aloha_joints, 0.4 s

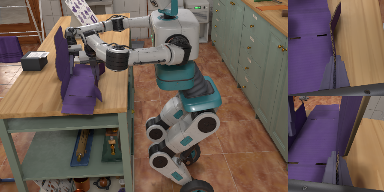R joints 80 29 -79 60 -50 67 -70, 591 -30 44, -2 82 -57, 100 0 -3, 2. L joints 103 34 -96 103 -72 70 -23, 443 41 46, 1 -34 -94, -100 -1 0, 3. Torso joints 211. Base. Camera 254 1517 762, -3 -87 -50, -100 6 -4
[1.792, 0.597, -1.677, 1.800, -1.263, 1.226, -0.394, 0.02, 1.398, 0.509, -1.380, 1.051, -0.864, 1.176, -1.214, 0.02, 0.211, 0.000, 0.000, 0.000]

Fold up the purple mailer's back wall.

[1.794, 0.593, -1.675, 1.796, -1.262, 1.229, -0.393, 0.36, 1.396, 0.514, -1.382, 1.065, -0.867, 1.158, -1.202, 0.00, 0.211, 0.000, 0.000, 0.000]
